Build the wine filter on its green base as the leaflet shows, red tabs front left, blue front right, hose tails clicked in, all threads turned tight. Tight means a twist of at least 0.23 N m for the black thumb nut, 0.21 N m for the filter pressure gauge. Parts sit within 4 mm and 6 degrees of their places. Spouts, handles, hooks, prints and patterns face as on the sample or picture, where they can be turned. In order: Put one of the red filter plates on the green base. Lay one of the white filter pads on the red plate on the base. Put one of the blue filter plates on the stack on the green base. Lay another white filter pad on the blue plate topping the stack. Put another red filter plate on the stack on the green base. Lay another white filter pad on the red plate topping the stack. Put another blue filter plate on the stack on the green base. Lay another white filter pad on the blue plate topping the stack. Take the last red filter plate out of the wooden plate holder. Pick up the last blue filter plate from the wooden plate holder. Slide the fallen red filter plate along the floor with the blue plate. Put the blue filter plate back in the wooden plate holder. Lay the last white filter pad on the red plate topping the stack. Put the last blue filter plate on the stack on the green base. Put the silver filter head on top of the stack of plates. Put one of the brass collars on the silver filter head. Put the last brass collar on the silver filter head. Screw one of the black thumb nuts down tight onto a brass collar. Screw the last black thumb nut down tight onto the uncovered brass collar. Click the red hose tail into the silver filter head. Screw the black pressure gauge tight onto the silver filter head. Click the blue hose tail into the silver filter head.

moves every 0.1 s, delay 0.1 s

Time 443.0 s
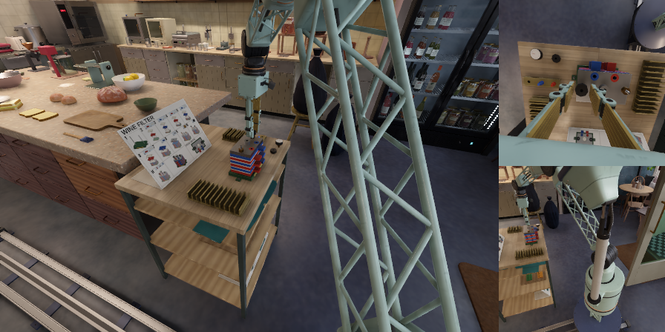C537 R505609465499600500462500408042e526479358 E484537

R500500500500460500500
R500500500501460500500
R500501501501460500500
R500500500500459500500
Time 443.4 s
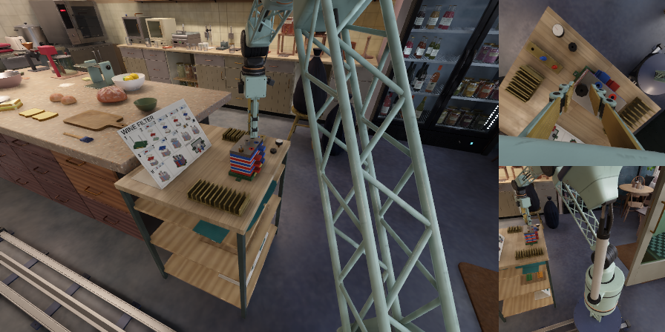C537 R505610465500600500522501402042e526479358 E484537

R500500500500460500500
R500500500500460500500
R500499500500460500500
R500500500500464500483
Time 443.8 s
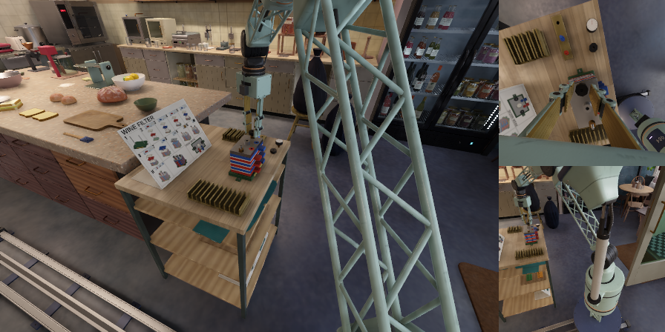C537 R505609465499600500574501433042e526479358 E484537

R500500500500471500500
R500500500500482500500
R500500500500492500500
hold
